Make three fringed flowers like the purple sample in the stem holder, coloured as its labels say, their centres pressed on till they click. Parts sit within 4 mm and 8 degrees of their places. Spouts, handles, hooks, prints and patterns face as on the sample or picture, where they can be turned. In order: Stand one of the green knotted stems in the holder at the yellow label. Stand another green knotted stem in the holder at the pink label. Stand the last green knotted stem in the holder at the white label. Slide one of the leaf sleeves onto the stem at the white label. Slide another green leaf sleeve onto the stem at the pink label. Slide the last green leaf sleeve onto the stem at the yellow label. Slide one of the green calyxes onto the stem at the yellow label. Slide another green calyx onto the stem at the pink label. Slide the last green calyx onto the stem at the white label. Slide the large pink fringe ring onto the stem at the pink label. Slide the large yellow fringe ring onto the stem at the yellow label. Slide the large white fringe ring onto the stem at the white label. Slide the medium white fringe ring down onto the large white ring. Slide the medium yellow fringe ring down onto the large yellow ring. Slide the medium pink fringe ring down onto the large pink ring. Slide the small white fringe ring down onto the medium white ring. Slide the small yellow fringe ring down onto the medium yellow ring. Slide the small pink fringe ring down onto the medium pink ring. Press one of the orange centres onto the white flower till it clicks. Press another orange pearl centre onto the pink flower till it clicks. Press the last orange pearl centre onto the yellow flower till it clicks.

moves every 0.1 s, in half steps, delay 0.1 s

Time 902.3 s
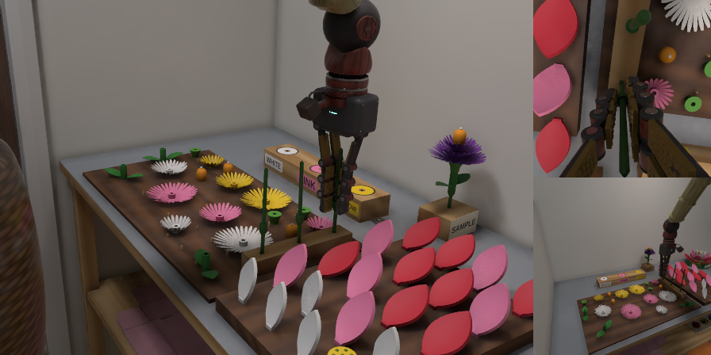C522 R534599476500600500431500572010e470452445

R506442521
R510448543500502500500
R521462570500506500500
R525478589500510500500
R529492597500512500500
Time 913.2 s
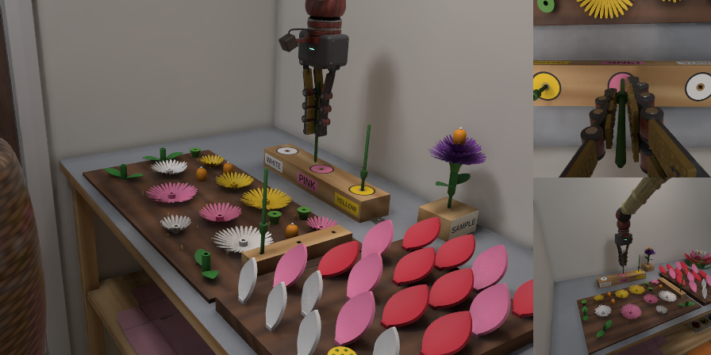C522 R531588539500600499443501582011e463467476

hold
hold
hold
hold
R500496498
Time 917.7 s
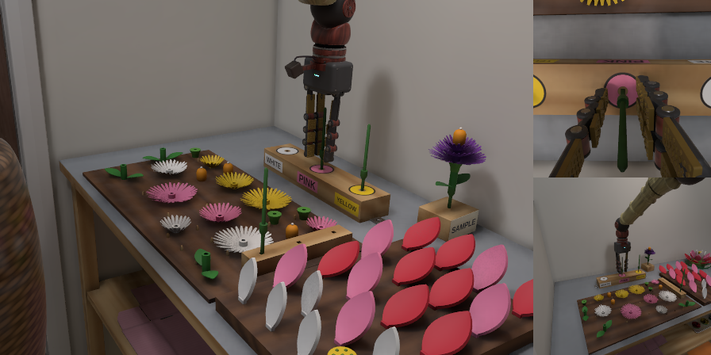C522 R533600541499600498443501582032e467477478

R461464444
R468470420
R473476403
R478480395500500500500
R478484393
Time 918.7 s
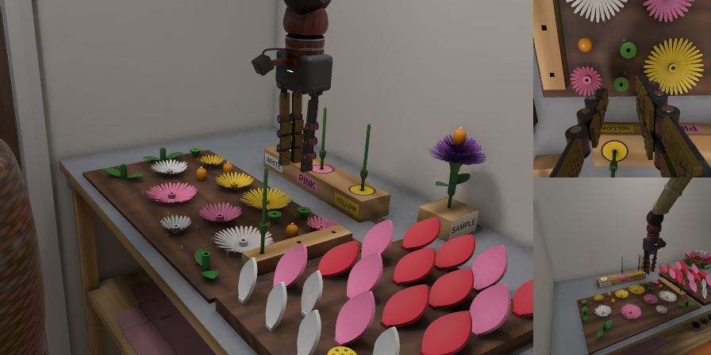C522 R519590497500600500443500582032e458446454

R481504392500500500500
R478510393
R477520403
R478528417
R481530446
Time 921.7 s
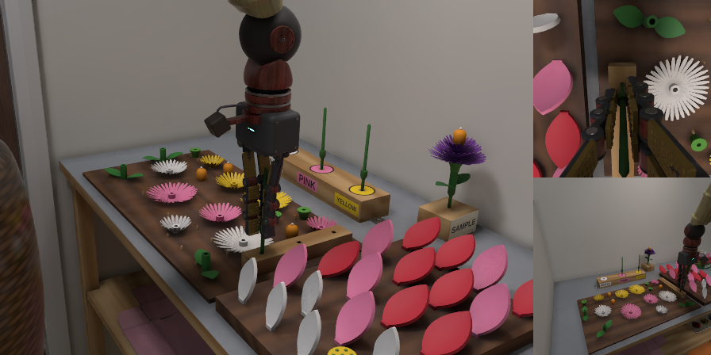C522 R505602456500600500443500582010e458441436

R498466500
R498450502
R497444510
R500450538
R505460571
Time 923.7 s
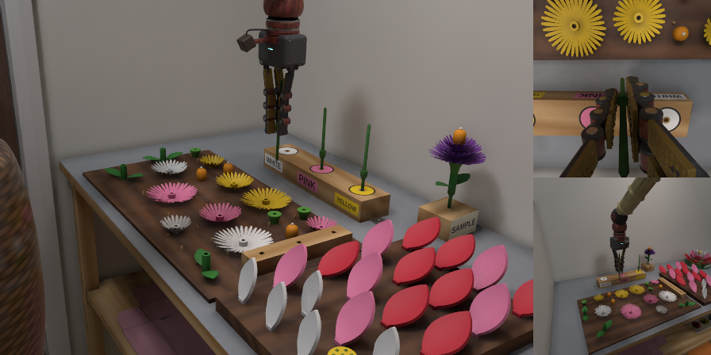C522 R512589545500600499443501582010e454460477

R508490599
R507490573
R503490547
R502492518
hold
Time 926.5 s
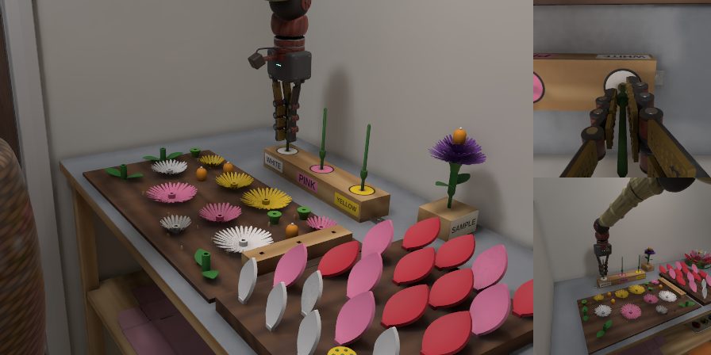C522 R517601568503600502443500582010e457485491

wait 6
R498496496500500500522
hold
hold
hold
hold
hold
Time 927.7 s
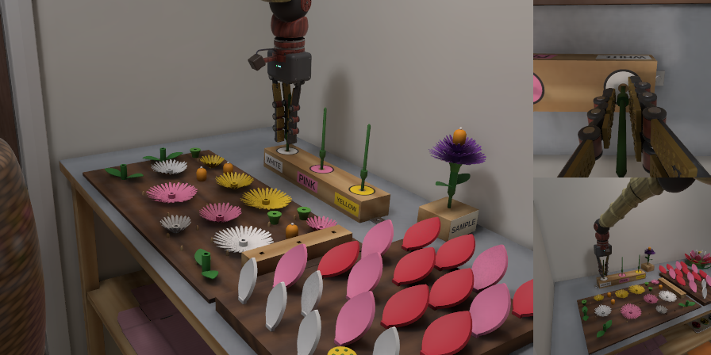C522 R517601568503600502443500582018e457485491

hold
hold
hold
hold
R489492491
R472490483
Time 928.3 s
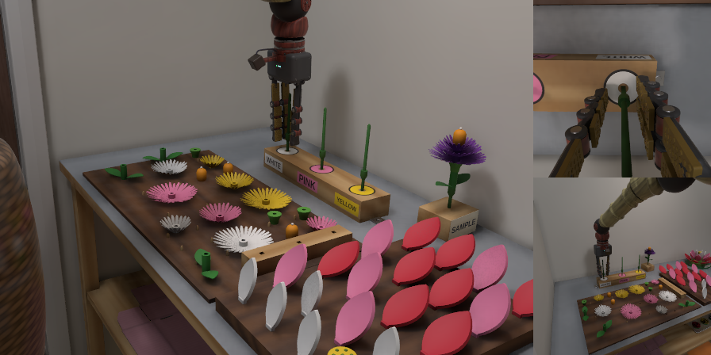C522 R517601568503600502443500582032e457485491

R444486478502496500500
R420484476500492500496
R407484483498480500500
R404488493498470502500
R409492501498464502500
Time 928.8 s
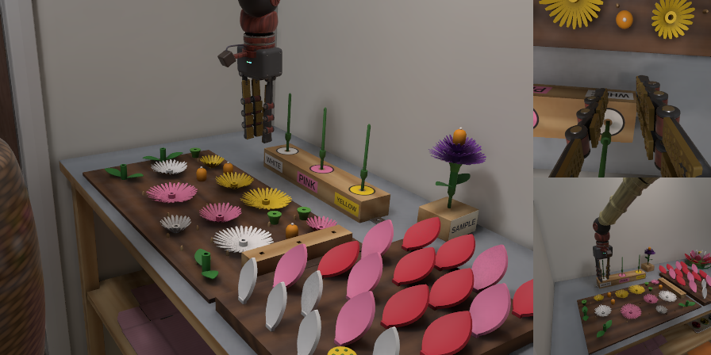C522 R500599563503600503435500576032e449471489

R415494504498462502500
R419494506498462502500
R421496508498464504500
R423496510498464504500
R420500512498464502500
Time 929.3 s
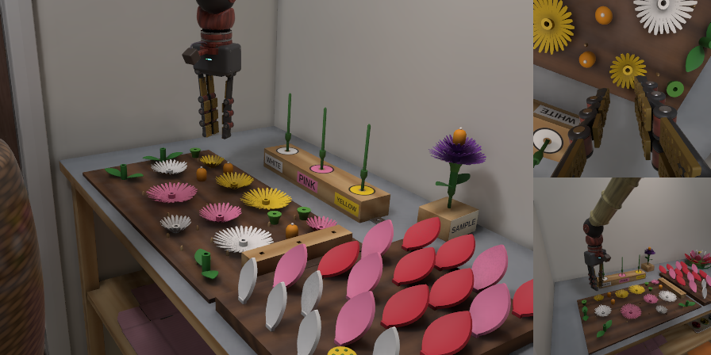C522 R478598566501600501414501550028e438464491

R418504512500464502500
R418506514500464502500
R418510514500464502500
R418516514498468502500
R437516510500480502500
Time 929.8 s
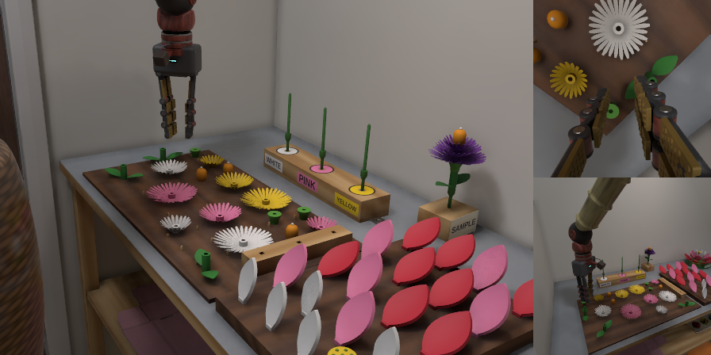C522 R456601570501600500402500520028e427463494

R461512504
R484504498
R496498498500500500500
hold
hold
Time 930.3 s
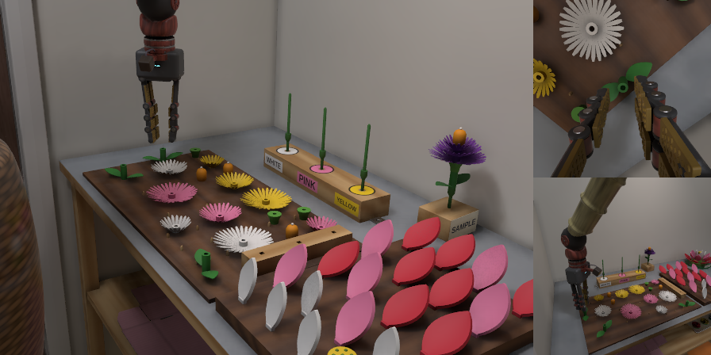C522 R449603571500600500401500514028e423464497

R498512496
R499524494
R499534494
R500528498502500502500
R498520496
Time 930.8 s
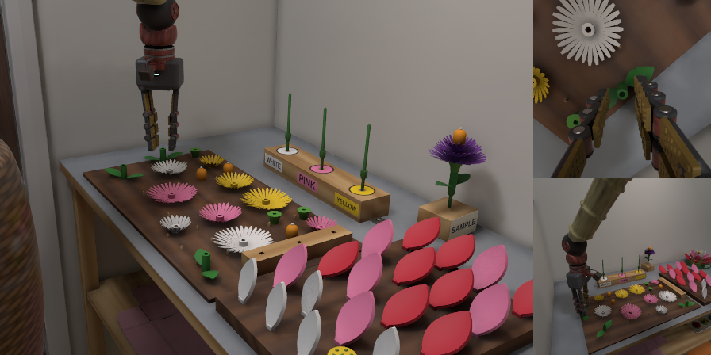C522 R449609571500600500401500514028e423467498

R498508496
hold
R500496496
R500496498500500498481
hold
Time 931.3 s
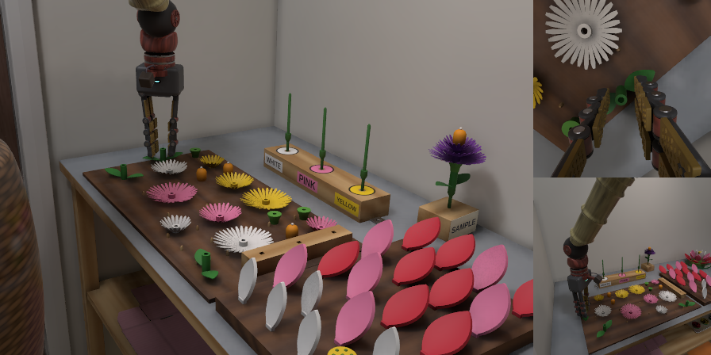C522 R449612571499600500401499514028e424469499

R500496498500500500500
hold
hold
hold
hold
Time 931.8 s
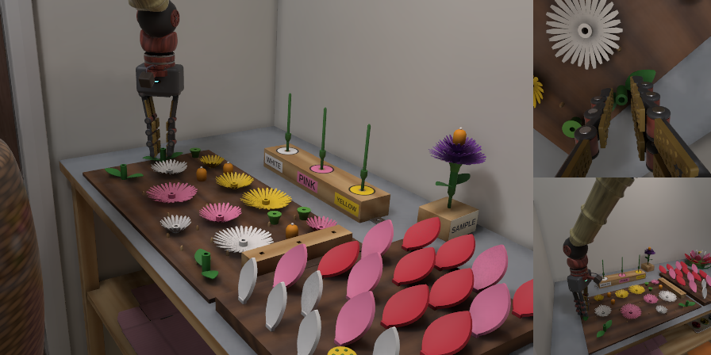C522 R449612571500600500401500514016e424469499

hold
R500496498500500500497
hold
hold
R500482496
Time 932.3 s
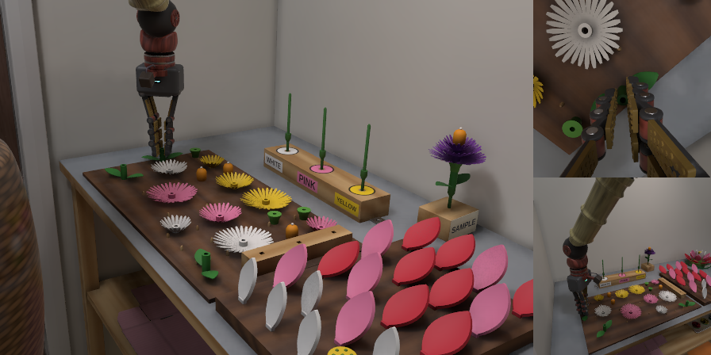C522 R449612571500600500401500514010e424469499

R504464496
R520444498502506500500
R537436496500514500500
R549440495500526500500
R549452495500534500500
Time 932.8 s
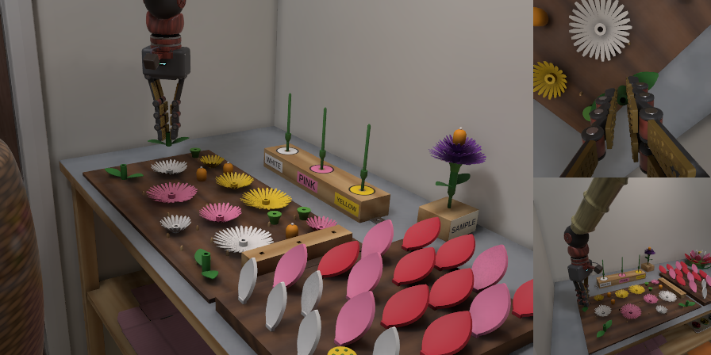C522 R454601571500600500402500520010e425463496

R549460497500538500500
R548460499500538500500
R547464497500538500500
R545468494500538500500
R545468496500538500500
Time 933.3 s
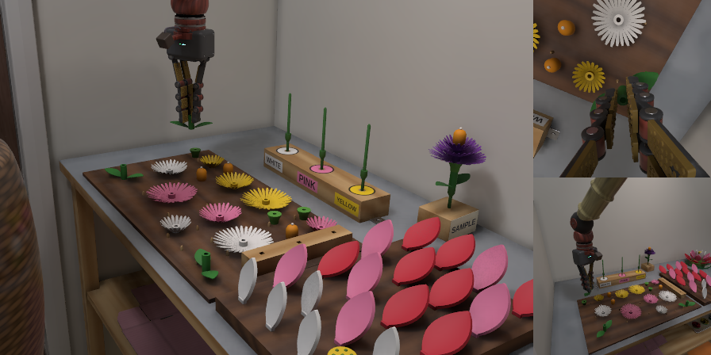C522 R466592570500600501415499552010e430460492

R545468496500538500500
R545470494498540500500
R545472494498540500500
R547472497500538500500
R545472494500538500500
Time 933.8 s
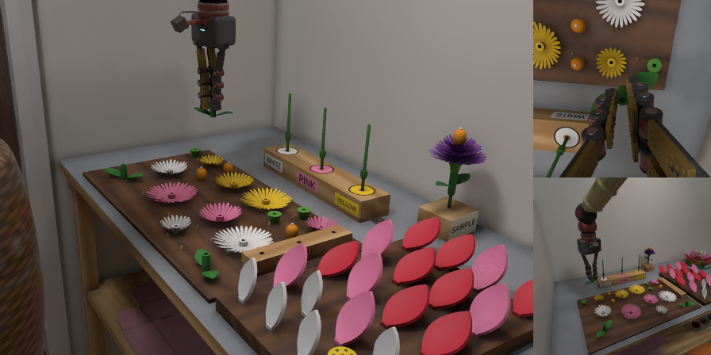C522 R478584570499600500438500578010e435460490

R545470496500538498500
R547470495500538498500
R549470497500538498500
R549472495500538500500
R551472495500538500500
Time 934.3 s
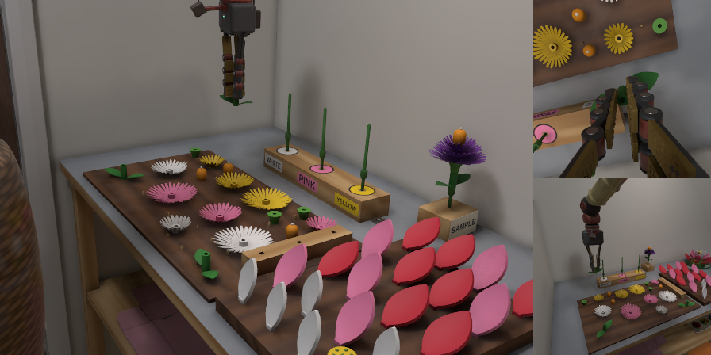C522 R490578569500600500468500595010e440460489

R551468495500538500500
R553466495500538500500
R555466495500536500500
R547468497500524498500
R535476495500510498500
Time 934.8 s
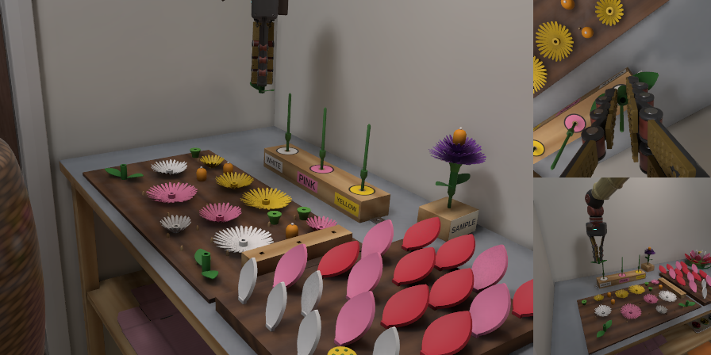C522 R504570569499600500501500600010e447463488

R519482496
R505492494500500500500
hold
hold
R514498497502498500500
R528500497502494500500
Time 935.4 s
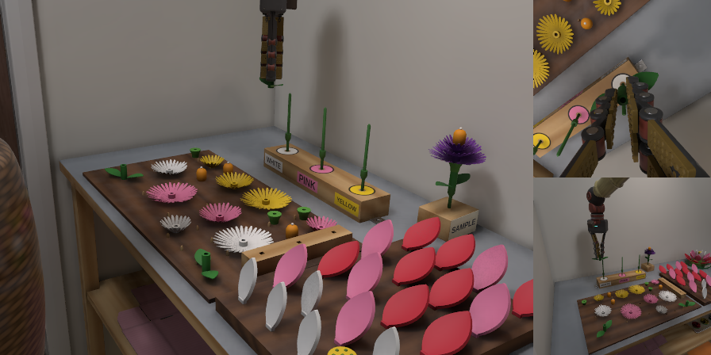C522 R507568569500600500503500600010e449464487

R541502494500492500500
R543502494500490500500
R535502495500492500500
R520500496500494500500
R509504495
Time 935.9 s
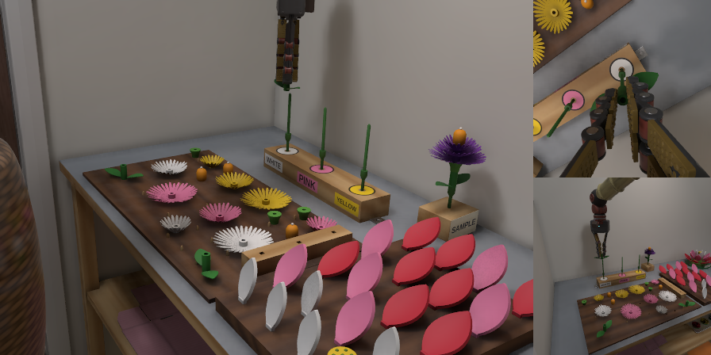C522 R516569569499600500497500600010e454470488

R502510496
R500512498
R498516498
R498526496
R497536494
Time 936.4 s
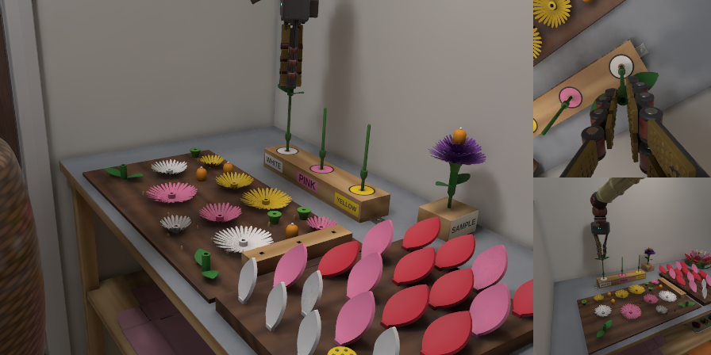C522 R518572569500600500495500600010e455473488

R499546494
R498550496
R498554496
R498552496
R498542496
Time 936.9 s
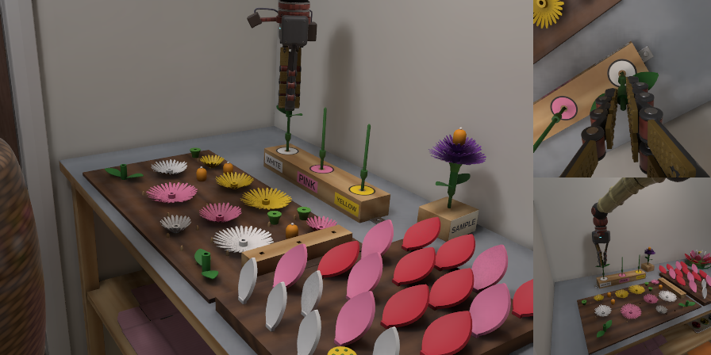C522 R517585568500600500495500600010e456479490

R498526496
R498514496
R498506496502500500518
hold
hold
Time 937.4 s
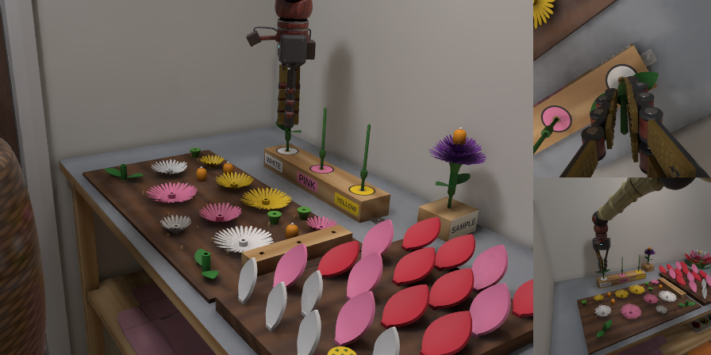C522 R517593568499600500495500600010e457483491

hold
hold
hold
hold
hold
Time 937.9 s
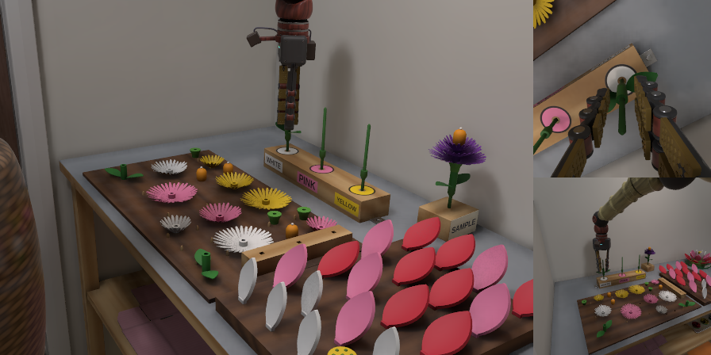C522 R517593568499600500495500600028e457483491

R484494496
R466490495
R435484492500498500500
R409482485500494500500
R392488479500486500500
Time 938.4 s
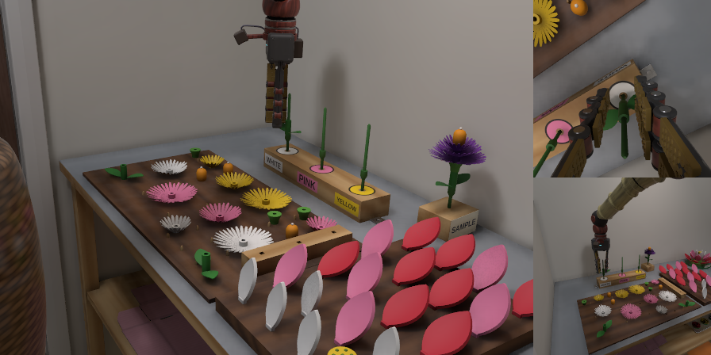C522 R508591567499600500494500600028e453477490

R388496471500478500500
R389504467500472500500
R391508463500470500500
R391512461500470502500
R391512461500468502500
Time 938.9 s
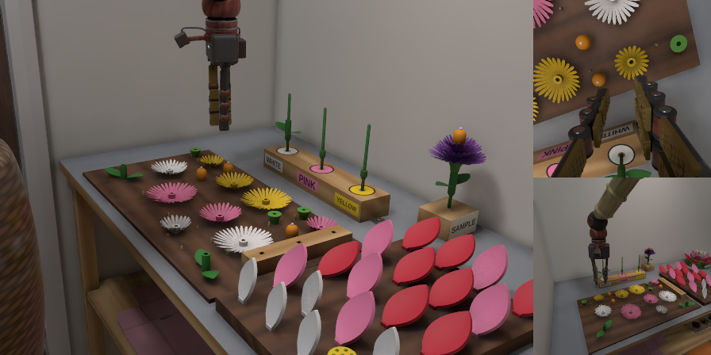C522 R479592560501600501473499596028e439459487

R391514461500468502500
R393516461500468502500
R393520459498470502500
R395522460500472500500
R399526462500474500500
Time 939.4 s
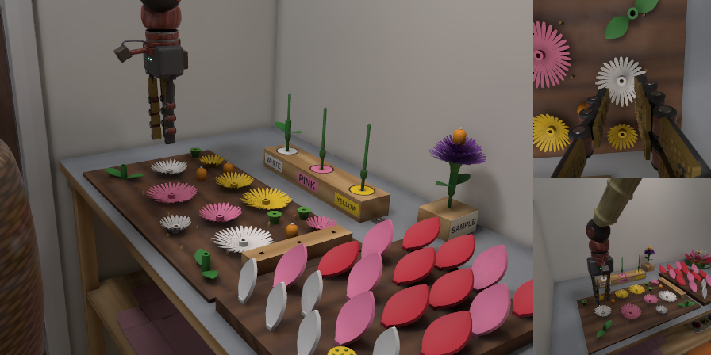C522 R451598551500600501447500585028e425451485

R409526465500478502500
R432522475500486502500
R459514484
R483506492
R494500495
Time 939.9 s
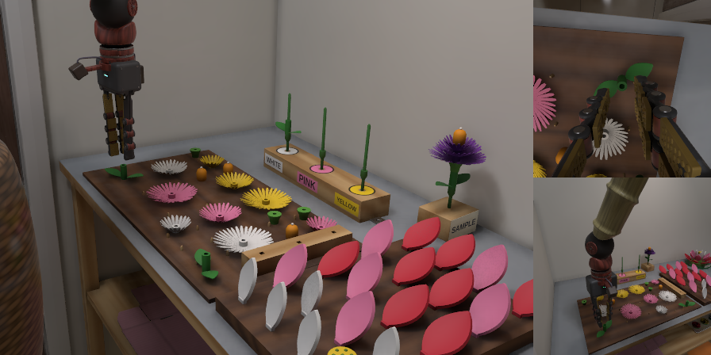C522 R433604544501600501436500577028e415449485

hold
hold
R500510496
R500522496498500500500
R500530496
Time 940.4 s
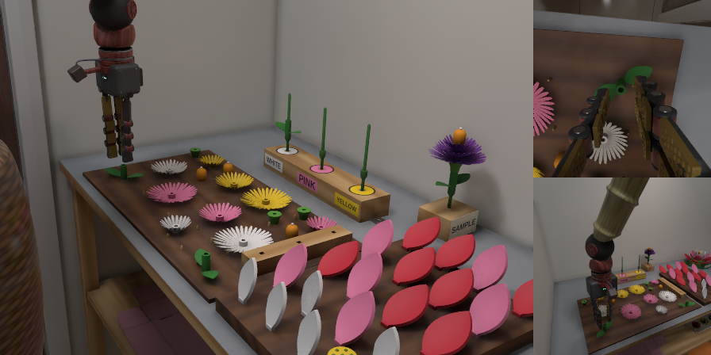C522 R433606544500600501436499577028e415450485

R500526498
R500520496
R500508496
Re508504521
R500498496
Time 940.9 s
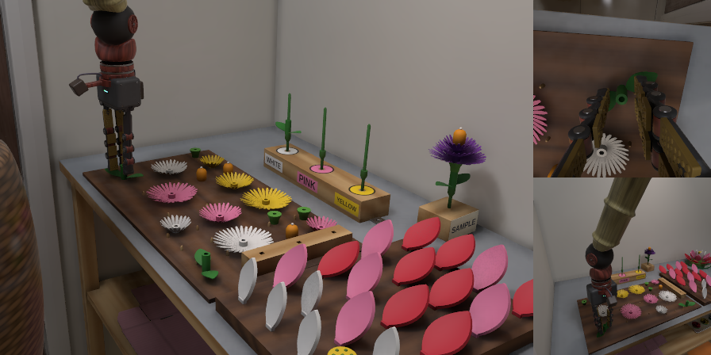C522 R433611544500600500436500577028e416455488

R500498498
R500496498500500502481
hold
hold
hold
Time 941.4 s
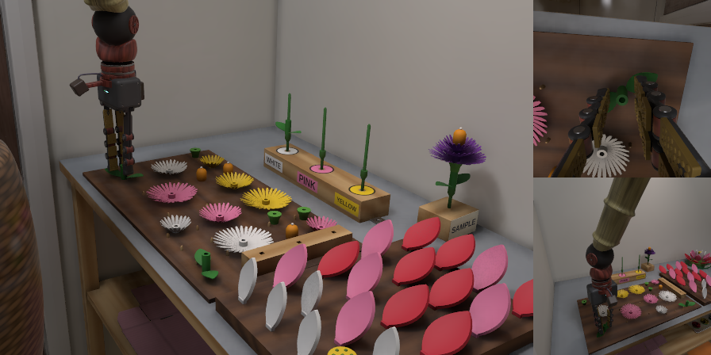C522 R433612544499600500437500577027e416454489

hold
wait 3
R500496498500500500497
hold
hold
hold
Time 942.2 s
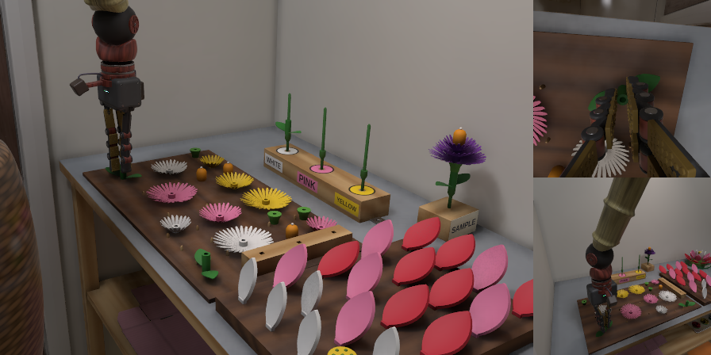C522 R433612544499600500436500577010e416454489

hold
hold
hold
R502482498
R506464499
R530444497502502498500
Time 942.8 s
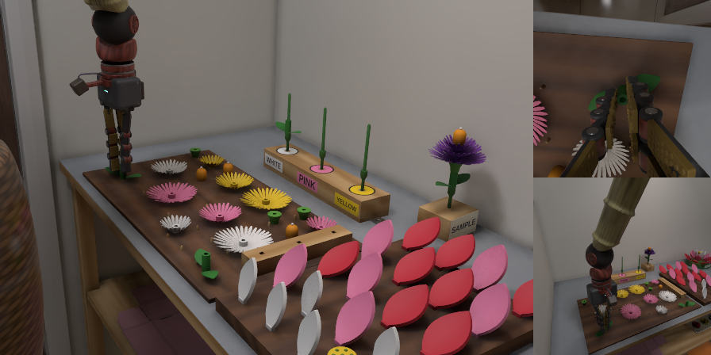C522 R433611544499600499436500577010e416454489

R557436494502506500500
R583434492500512500500
R599440494498518500500
R607444496498522500500
R609448495500524500500
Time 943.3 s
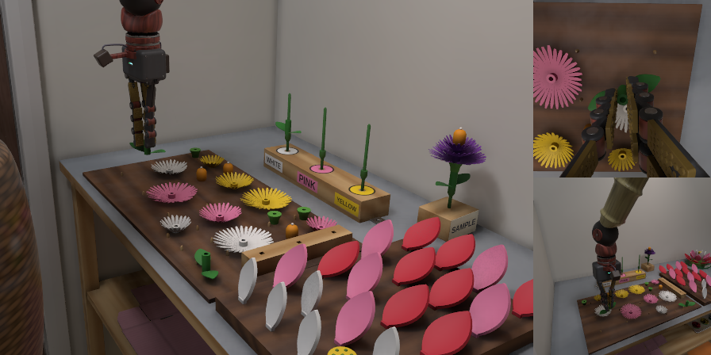C522 R449596543500600500443500582010e423446481

R609452495500526498500
R609454493500526498500
R611454493500526498500
R613456493500526500500
R613458495500526500500
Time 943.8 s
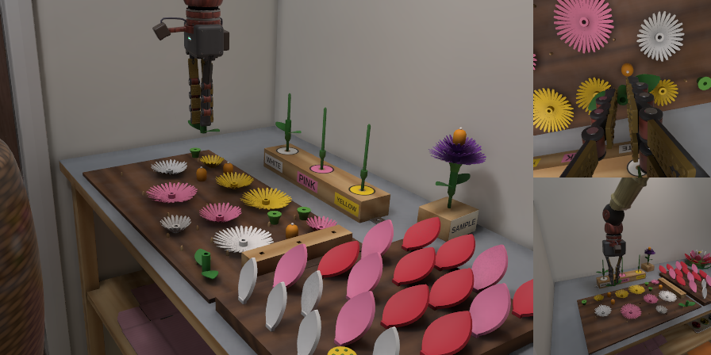C522 R477584542499600500463499593010e435444476

R611460495500526498500
R611458495500524498500
R611458495500524498500
R609460495500522498500
R599464496500518498500
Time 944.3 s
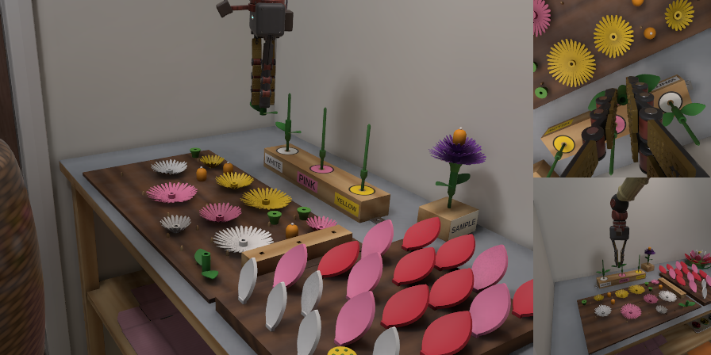C522 R507574541499600501485499599010e448449473

R575470497
R546480499500504500500
R520488500
hold
hold
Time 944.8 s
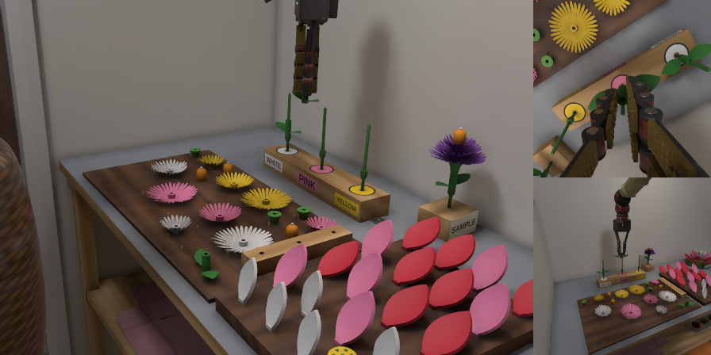C522 R524568541499600500493500600010e457455473

R498496498500500498500
R502496498500498498500
R512498499500496500500
R524500498500492500500
R536502500500488500500
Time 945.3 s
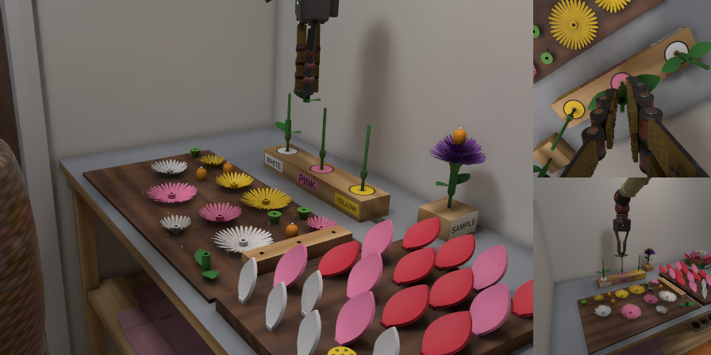C522 R525568541500600500492500600010e457455473

R540502498500488500500
R530502497500490500500
R518500498
R508502499
R500510498500498498500
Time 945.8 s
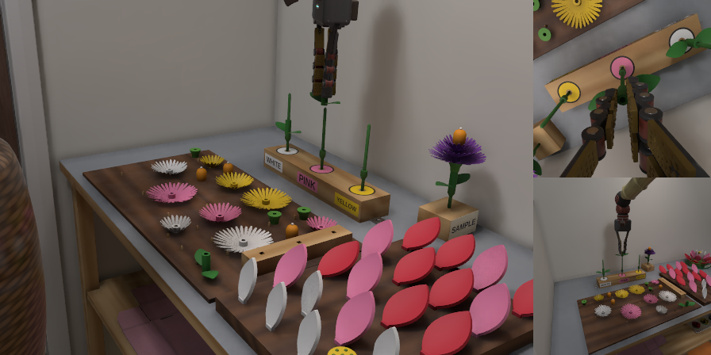C522 R534569542499600500483500599010e462461474

R498514498
R498516500
R498524498
R498534498
R498544498
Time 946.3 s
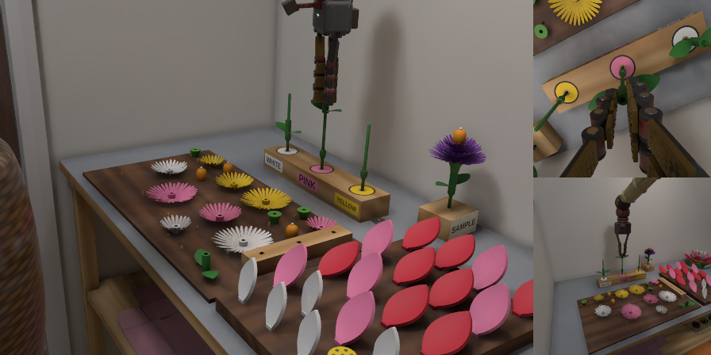C522 R534574542500600500482500598010e463464474

R498552498
R498554498
R498550498
R498542498
R498530498
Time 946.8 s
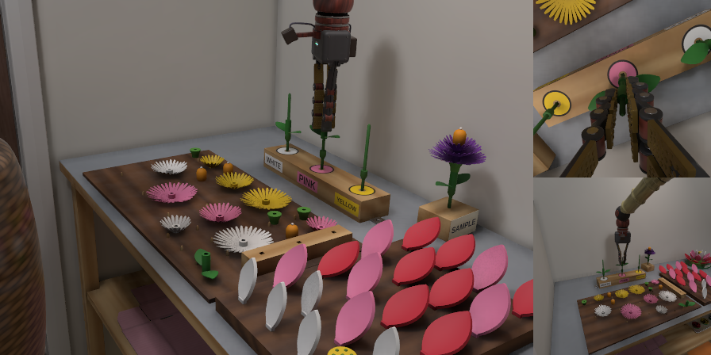C522 R534588542500600500482500598010e465471476

R498516498
R498506498500500500518
hold
hold
R498496498
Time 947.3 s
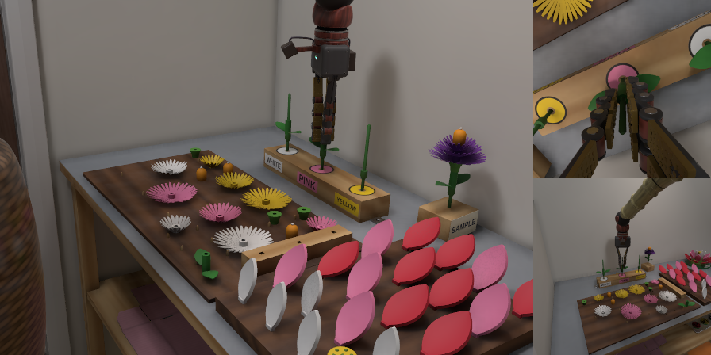C522 R534593541500600500483500598010e466474477

hold
hold
hold
hold
hold
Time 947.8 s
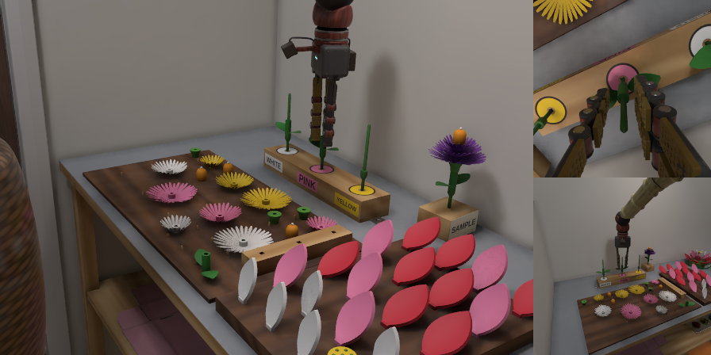C522 R534593541500600500483500598028e466474477

hold
hold
hold
R496496500
hold
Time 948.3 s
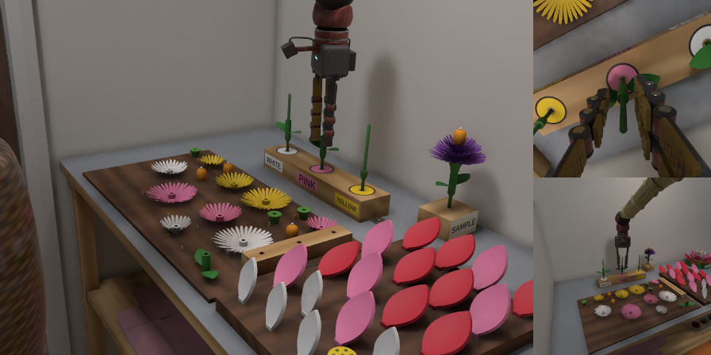C522 R534593541500600500483500598028e466474477

hold
hold
R490486497
R480470496
R465446492
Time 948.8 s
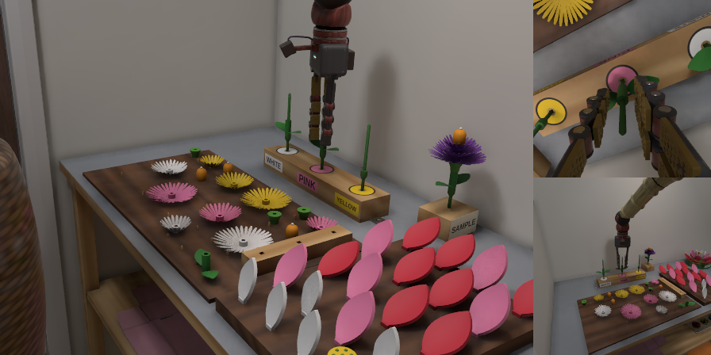C522 R533591541500600500482500598028e466473477

R449430487
R437428470500498500500
R433440449500496500500
R435464427500494502500
R440486412500494502500
